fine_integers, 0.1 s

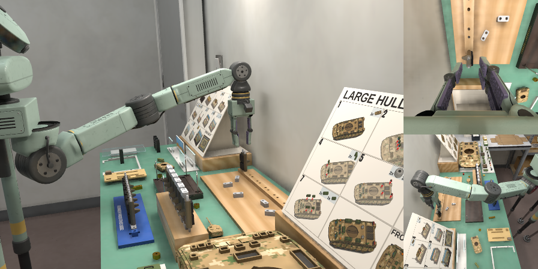R 886 132 941, -1 -1 -100, -100 2 1, 36. Base. Camera 412 -1143 1275, 24 95 -22, 96 -26 -6
88627,13216,94112,21967,-22321,6,3555,0,0,0

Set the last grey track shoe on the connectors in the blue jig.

88827,13315,93311,22059,-22408,19,3555,0,-15,0
